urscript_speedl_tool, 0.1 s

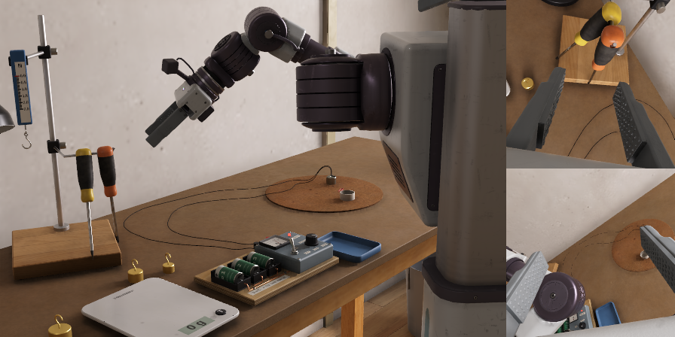R 368 116 1471, -69 34 64, 73 35 59, 104. L -204 334 1374, -74 67 -10, -15 -3 99, 52. Camera 573, -1 28 96, 100 2 0

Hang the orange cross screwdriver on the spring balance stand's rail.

speedl(in_tool([0.000, 0.000, 0.000, 0.00, 0.00, 0.00]), a=5) # right
rq_move(0) # right
speedl(in_tool([0.000, 0.000, 0.000, 0.00, 0.00, 0.00]), a=5) # left
rq_move(127) # left
